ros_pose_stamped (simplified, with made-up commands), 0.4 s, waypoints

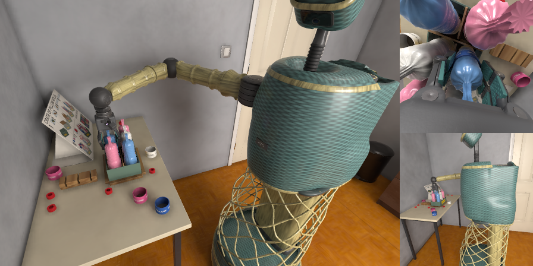R 693 -466 150, 1 0 -100, 100 -4 1, 56. Base. Camera 743 433 737, -44 -72 -54, -87 49 5
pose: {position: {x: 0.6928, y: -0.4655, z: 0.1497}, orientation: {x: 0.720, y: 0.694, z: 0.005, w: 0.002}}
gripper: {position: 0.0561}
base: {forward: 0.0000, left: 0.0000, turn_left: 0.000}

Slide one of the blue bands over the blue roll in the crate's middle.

pose: {position: {x: 0.6931, y: -0.4664, z: 0.1471}, orientation: {x: 0.720, y: 0.694, z: 0.001, w: 0.000}}
gripper: {position: 0.0714}
